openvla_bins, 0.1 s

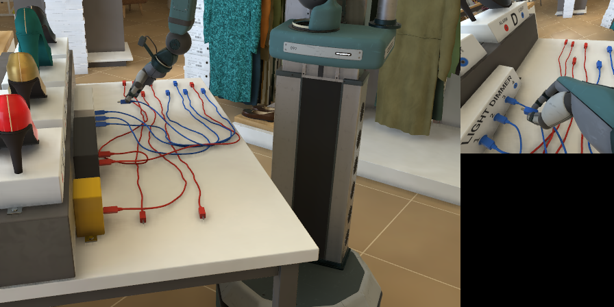R -310 -165 1715, -56 81 -17, -29 0 96, 1, tips 15 35 124, 16 57 125, 7 45 63. Base. Camera 628, 2 -91 -41

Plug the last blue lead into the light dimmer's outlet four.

118 125 141 127 134 129 0 128 128 128 128 128 128 128 128 128 128 128 128
